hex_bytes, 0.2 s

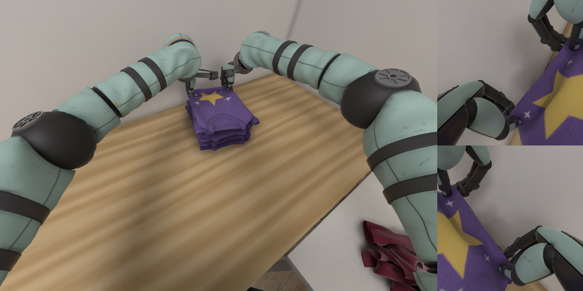R 45 338 553, -4 100 6, -48 -7 88, 1, tips 14 34 103, 18 49 105, 2 48 104. L -85 338 507, -2 100 7, 18 7 -98, 0, tips 14 -36 102, 17 -50 105, 4 -47 105. Base. Head -8 33. Camera 425, 3 78 63, 100 -4 0

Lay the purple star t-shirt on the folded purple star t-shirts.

7EE8028127CD7F481AFFF7D16B58BC80F8EF86F7F889D83F8167F58138288067FFFFF7D59478BA81270A8797F8760836800800800800800
